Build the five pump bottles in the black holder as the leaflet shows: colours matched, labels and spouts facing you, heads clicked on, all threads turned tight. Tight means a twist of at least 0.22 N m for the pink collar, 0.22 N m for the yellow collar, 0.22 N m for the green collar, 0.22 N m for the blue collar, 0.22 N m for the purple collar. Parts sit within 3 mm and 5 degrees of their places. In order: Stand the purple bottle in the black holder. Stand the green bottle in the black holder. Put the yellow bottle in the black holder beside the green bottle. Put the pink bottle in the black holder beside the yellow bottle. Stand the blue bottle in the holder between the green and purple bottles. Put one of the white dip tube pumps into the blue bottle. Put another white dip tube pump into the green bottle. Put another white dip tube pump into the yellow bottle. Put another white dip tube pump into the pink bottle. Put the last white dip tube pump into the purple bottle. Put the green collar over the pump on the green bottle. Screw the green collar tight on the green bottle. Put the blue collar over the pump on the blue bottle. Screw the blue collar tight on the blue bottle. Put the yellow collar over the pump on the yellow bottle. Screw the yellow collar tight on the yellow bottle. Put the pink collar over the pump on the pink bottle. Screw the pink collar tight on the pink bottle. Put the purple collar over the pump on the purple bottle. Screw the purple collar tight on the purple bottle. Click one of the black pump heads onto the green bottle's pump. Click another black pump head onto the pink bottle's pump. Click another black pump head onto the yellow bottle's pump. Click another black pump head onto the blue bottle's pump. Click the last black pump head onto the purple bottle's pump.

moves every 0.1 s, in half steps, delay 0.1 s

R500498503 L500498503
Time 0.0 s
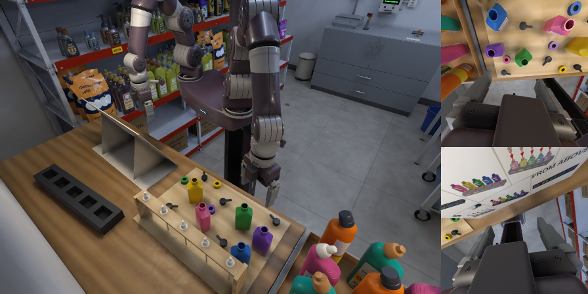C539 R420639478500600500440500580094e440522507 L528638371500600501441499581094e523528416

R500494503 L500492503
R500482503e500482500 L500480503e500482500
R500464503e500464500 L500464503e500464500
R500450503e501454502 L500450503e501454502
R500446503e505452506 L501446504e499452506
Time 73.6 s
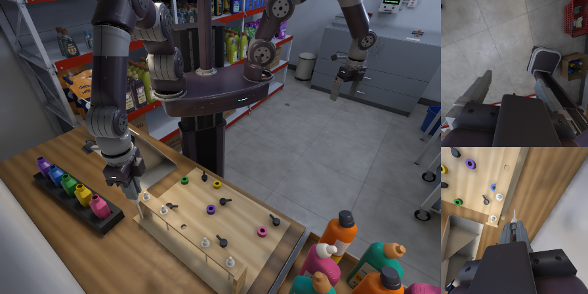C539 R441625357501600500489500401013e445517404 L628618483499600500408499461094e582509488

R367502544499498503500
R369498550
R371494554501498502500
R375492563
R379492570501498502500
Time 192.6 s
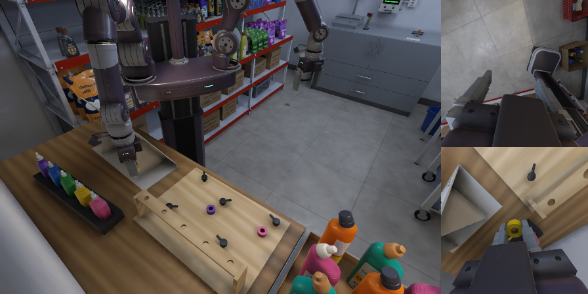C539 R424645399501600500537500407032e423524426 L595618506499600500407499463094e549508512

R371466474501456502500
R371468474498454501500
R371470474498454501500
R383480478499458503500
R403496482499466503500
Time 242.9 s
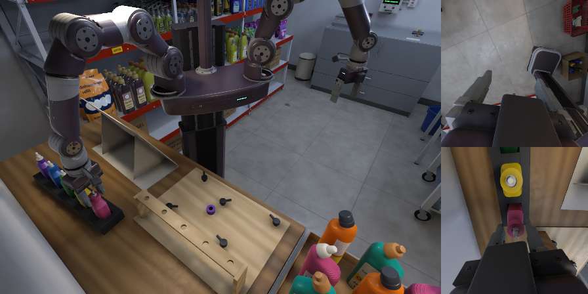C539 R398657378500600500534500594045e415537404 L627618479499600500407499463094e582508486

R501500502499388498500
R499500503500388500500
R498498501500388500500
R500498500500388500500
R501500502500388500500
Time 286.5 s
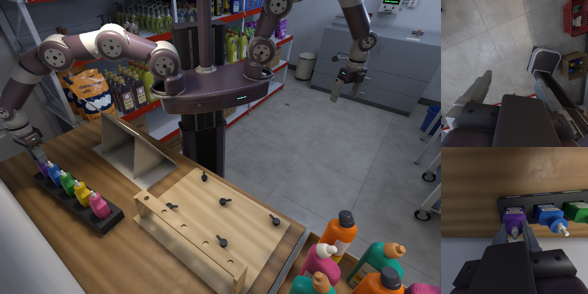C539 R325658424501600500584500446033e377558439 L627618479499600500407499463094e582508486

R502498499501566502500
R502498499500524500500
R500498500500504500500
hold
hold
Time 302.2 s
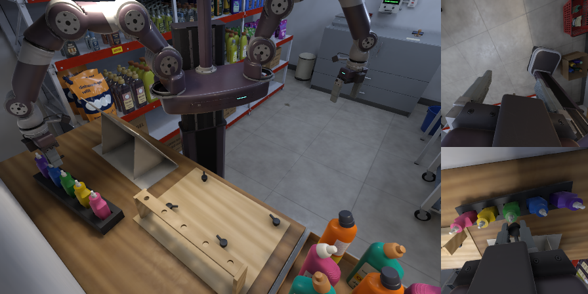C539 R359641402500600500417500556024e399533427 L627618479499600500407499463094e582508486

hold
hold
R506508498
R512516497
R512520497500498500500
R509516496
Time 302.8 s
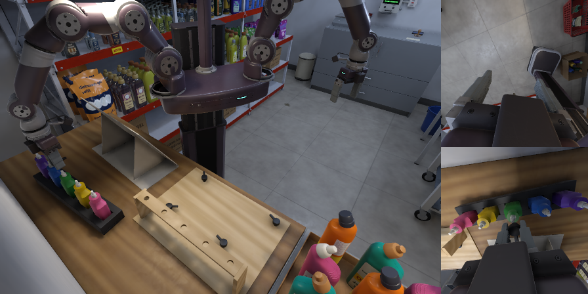C539 R361643402500600500417500556024e399534427 L627618479499600500407499463094e582508486

R505508497
R503502498
hold
hold
hold
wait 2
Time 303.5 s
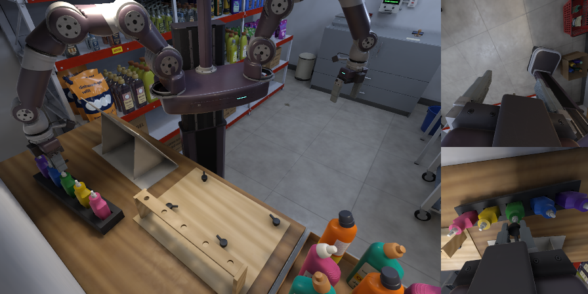C539 R362645401500600500417500555024e399535426 L627618479499600500407499463094e582508486

R499504503
R498508504
R498510501
R500508500
hold
R501502502
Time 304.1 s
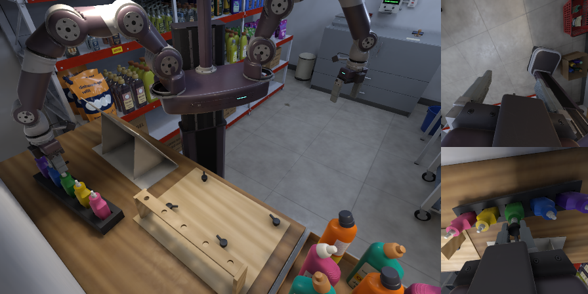C539 R361647401501600500417500555024e399537425 L627618479499600500407499463094e582508486

hold
hold
R500504500
R500506500
R501506502499498503500
R501504502
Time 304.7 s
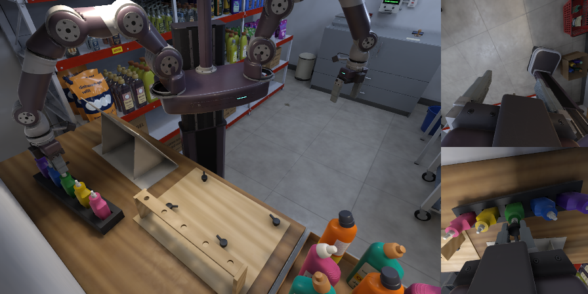C539 R362648401500600500417500555024e398537425 L627618479499600500407499463094e582508486

R500504500500500500500
R500502500
hold
R500504500
R500510500
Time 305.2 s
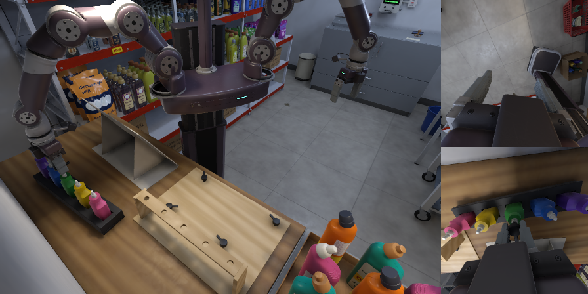C539 R362648401500600500416500555024e399537425 L627618479499600500407499463094e582508486

R501516502
R501522502
R501524502
R500522500
R500514500
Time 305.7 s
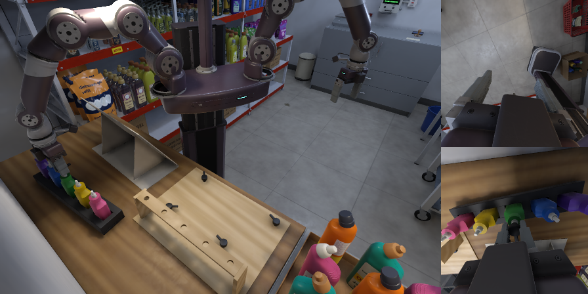C539 R362650401499600499416500555024e398539425 L628618479499600500407499463094e582508486

R500506500
R501500502
R500498500502496499500
R500496500500494500500
hold
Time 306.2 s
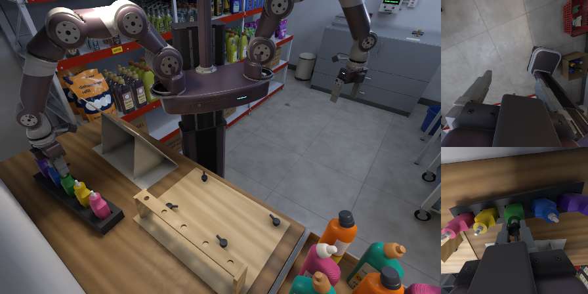C539 R361650401500600500415500553024e398538425 L627618479499600500407499463094e582508486

hold
hold
R501500502500500500522
hold
hold
hold
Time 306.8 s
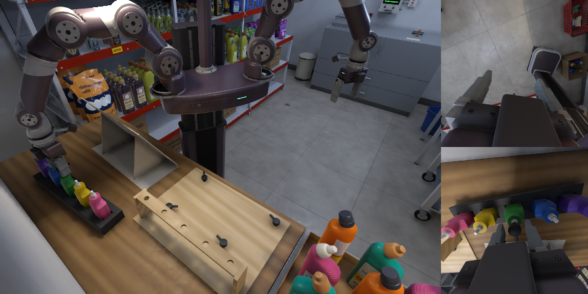C539 R362650401500600500415500552046e398538425 L627618479499600500407499463094e582508486

R502484499
R504462499
R519450497500496500500
R544456495500492500500
R577470490502488499500
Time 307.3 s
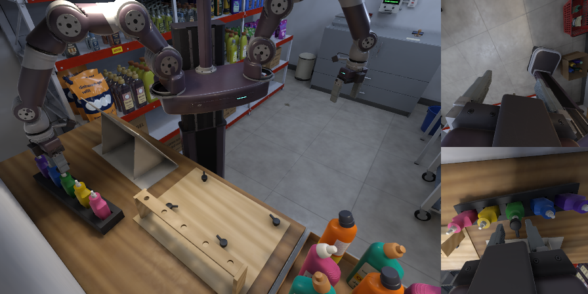C539 R363644401499600499414500552046e401533426 L627618479499600500407499463094e582508486

R611488483502482499500
R632502479501478497500
R637508480499478498500
R637510480499478498500
R637512480501476497500
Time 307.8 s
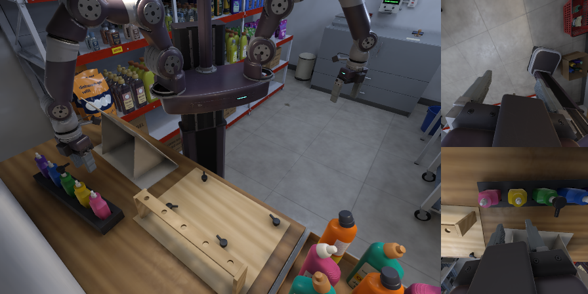C539 R391641397499600500407499538046e417524423 L627618479499600500407499463094e582508486

R638512481501476497500
R638512481499476498500
R637512480499474498500
R637514480499474496500
R637514480499474496500
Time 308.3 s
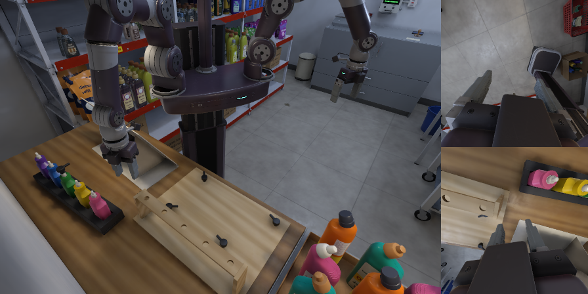C539 R428644392498600500401498516046e436522416 L627618479499600500407499463094e582508486

R638514481499476496500
R638516481499474496500
R637516480499474496500
R637518480501474497500
R637518480501474497500e584532497 Le500498500
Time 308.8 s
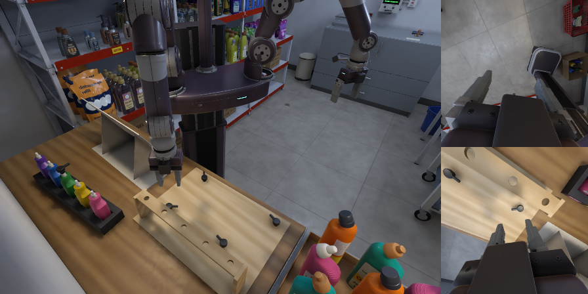C539 R464648387499600500400499493046e459525411 L627618479499600500407499463094e582508486

R638520481499474496500e584534497
R637522482499474496500e580538495 Le503498501
R636526481499474496500
R636528481499474496500
R636528481499474496500
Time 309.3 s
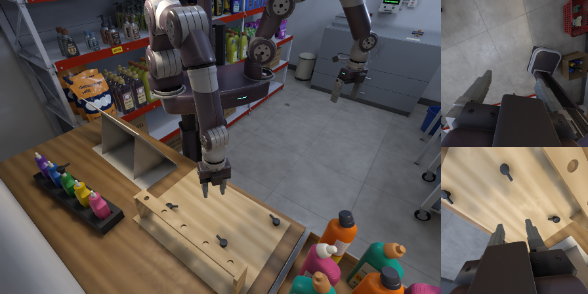C539 R500654382498600500405499470046e482535409 L628618479499600500407499463094e582508486

R634530479499474496500
R633534480498476497500
R631536481498476497500
R622540482499476496500
R604548484499480496500
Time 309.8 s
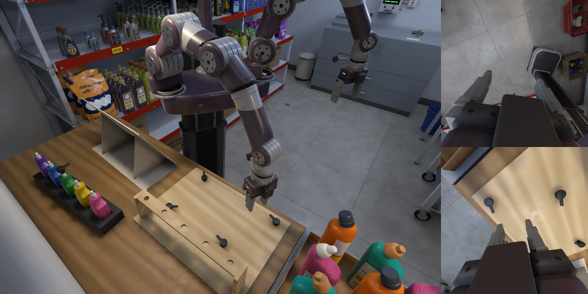C539 R535662378499600500414499450046e502553408 L628618479499600500407499463094e582508486

R573552491498486497500
R537550498
R512536500
hold
hold
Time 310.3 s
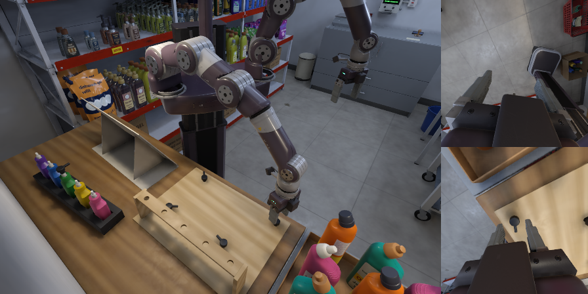C539 R552675376499600500419499441046e510573409 L628618479499600500407499463094e582508486

hold
R500500500
hold
hold
R496498501
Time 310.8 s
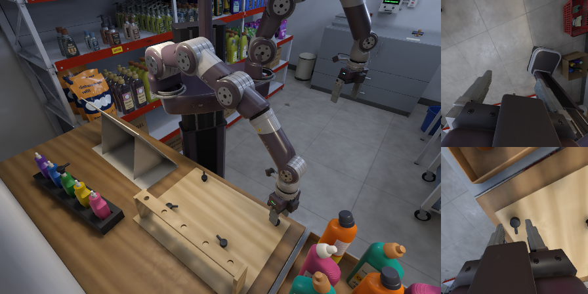C539 R552675375500600500419500441046e510573409 L628618479499600500407499463094e582508486

hold
hold
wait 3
R496498501
hold
hold
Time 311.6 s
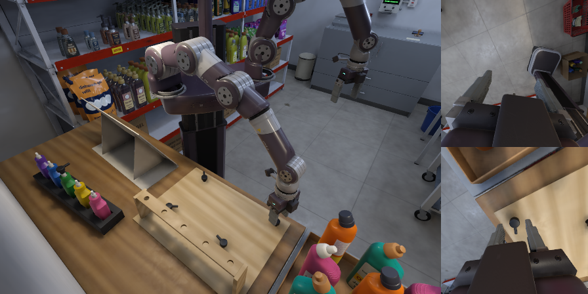C539 R552675375500600500419500441046e509573408 L628618479499600500407499463094e582508486

hold
R495518503500506500500
R494538506500512500500
R494546506502510499500
R497536502
R497522502500500500500
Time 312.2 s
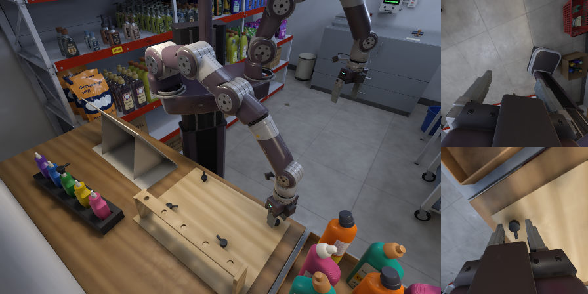C539 R551682376500600500416500446046e509579408 L628618479499600500407499463094e582508486

hold
hold
hold
hold
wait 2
R497498499500500500460
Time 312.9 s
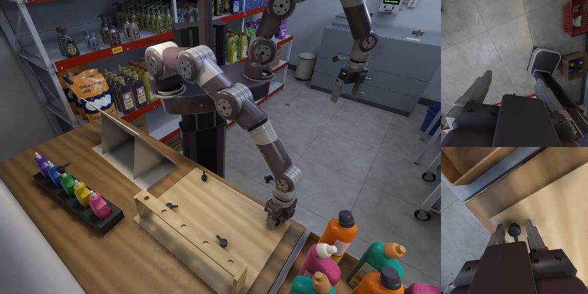C539 R551685376500600500416500446046e509582408 L628618479499600500407499463094e582508486

R496498501500500500460
R497498502500500500465
hold
R498486501
R496464501500502500500
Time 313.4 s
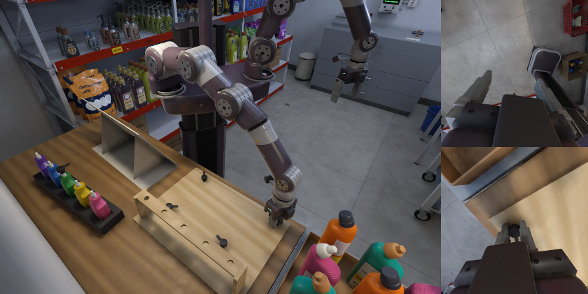C539 R551684376500600500416500446024e509582408 L628618479499600500407499463094e582508486

R477444501500508500500 Le497504499
R447436503500516500500
R415436505500524500500
R389440506501532502500
R375448505501536502500
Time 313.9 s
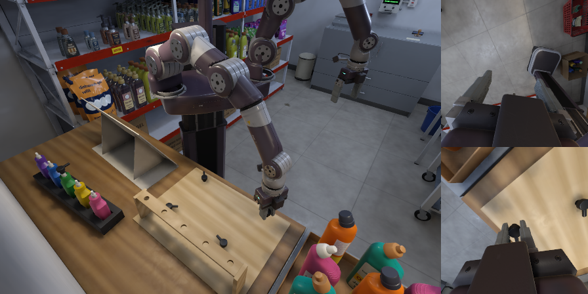C539 R539670376501600499409501458024e505563407 L628618479499600500407499463094e582508486

R370452506502536503500
R368454507502536503500
R368456507501536502500
R368458507501536502500
R368458507502534503500
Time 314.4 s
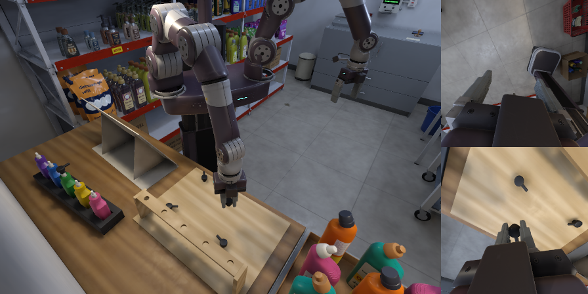C539 R506658377501600499401501489024e486542406 L628618479499600500407499463094e582508486

R367460508502532503500
R367462508501530502500
R366464506499528503500
R366466506499528503500
R367468508502526503500
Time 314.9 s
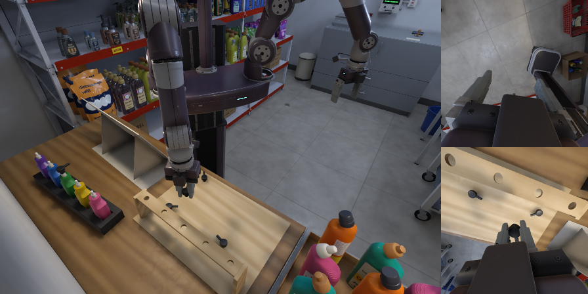C539 R471648378501600499401501517024e465529407 L628618479499600500407499463094e582508486

R366468506502524503500
R366470506499524503500
R366472506499522503500
R366472506502522503500
R364472508502520503500
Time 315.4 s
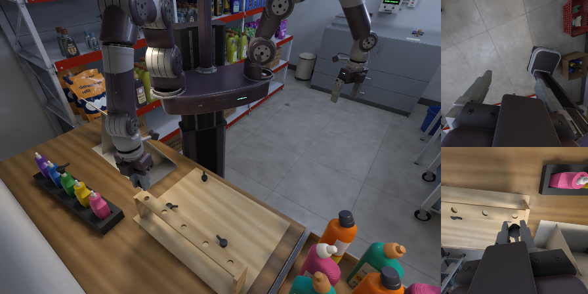C539 R433640379501600499408501540024e440522412 L627618479499600500407499463094e582508486

R364476508501520502500
R365478505501518502500
R376488504501516504500
R399502506501514504500
R431518504499510503500
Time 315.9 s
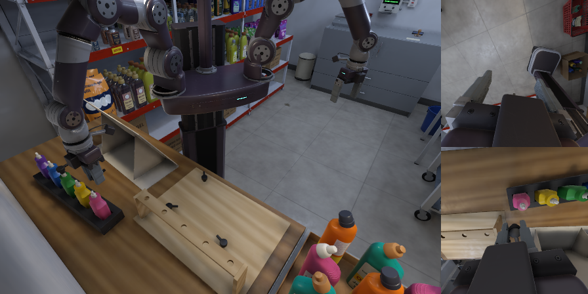C539 R404636379501600500415501552024e426522415 L627618479499600500407499463094e582508486

R463530502
R486528500
R496514501501500502500
R500502500
hold
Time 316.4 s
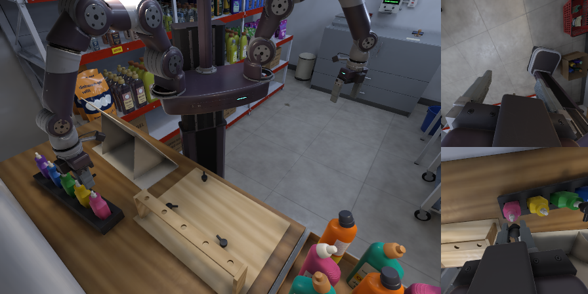C539 R397641379500600500417500555024e419527413 L627618479499600500407499463094e582508486

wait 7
R501500502
hold
hold
hold
R503506501
R504516499500502500500
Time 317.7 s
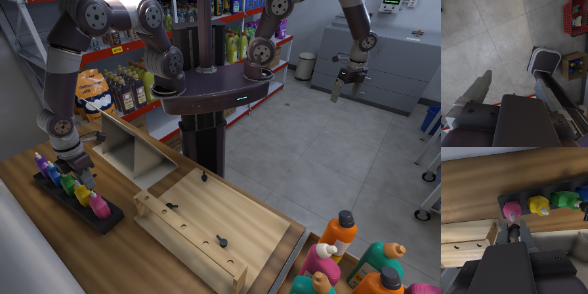C539 R397641379500600500417500555024e420527413 L627618479499600500407499463094e582508486

R505518497
R503514498
R502508499
hold
hold
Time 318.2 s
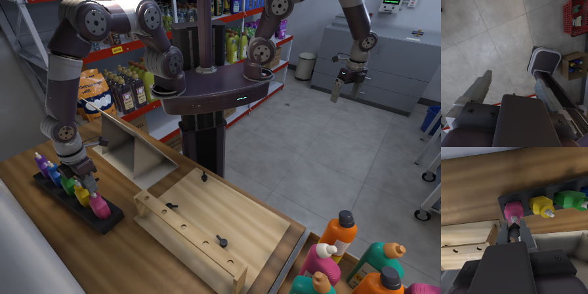C539 R398645379500600500417500556024e419530411 L627618479499600500407499463094e582508486

hold
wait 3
R499504503499502498500e501508504 Le500498500
R498510501
R498510501
R501508502
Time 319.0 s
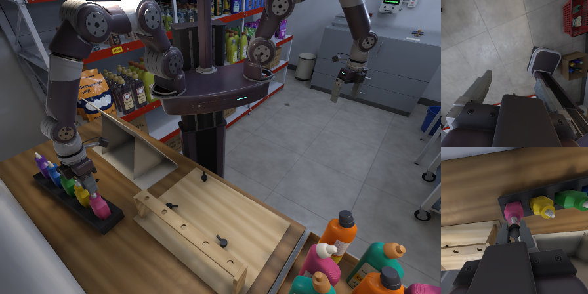C539 R398646379501600500418501557024e419531412 L627618479499600500407499463094e582508486

R501504502
hold
R498500501
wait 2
R501502502
R501506502
hold
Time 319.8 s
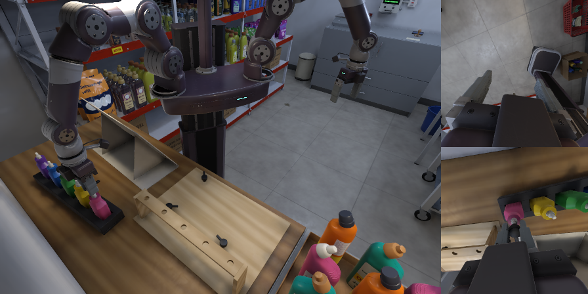C539 R398648379500600500418501557024e419532411 L627618479499600500407499463094e582508486

R499506503
hold
hold
R500494500
R501484502
